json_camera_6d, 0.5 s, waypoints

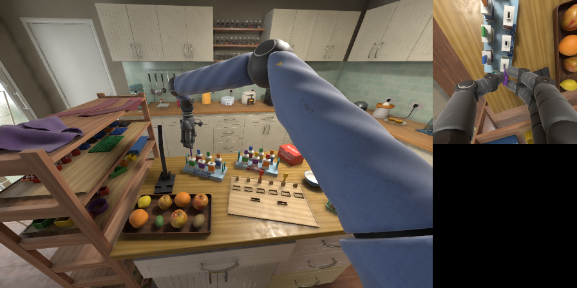R -156 4 875, 0 88 47, -34 44 -83, 2, tips 0 -12 176, 15 13 178, -15 13 178. Base. Head -5 30. Camera 641, 0 -87 -50
{"arm": {"position": [-0.156, 0.004, 0.875], "rotation": [0.942, 0.158, -0.296, -0.336, 0.441, -0.833], "gripper": 0.002, "thumb": [0.000, -0.012, 0.176], "index": [0.015, 0.013, 0.178], "middle": [-0.015, 0.013, 0.178]}, "base": [0.000, 0.000, 0.000], "head": [-0.090, 0.515]}

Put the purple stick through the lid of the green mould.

{"arm": {"position": [-0.154, 0.014, 0.881], "rotation": [0.971, 0.128, -0.201, -0.237, 0.449, -0.862], "gripper": 0.000, "thumb": [0.000, -0.003, 0.172], "index": [0.015, 0.006, 0.175], "middle": [-0.015, 0.006, 0.175]}, "base": [0.000, 0.000, 0.000], "head": [-0.088, 0.515]}
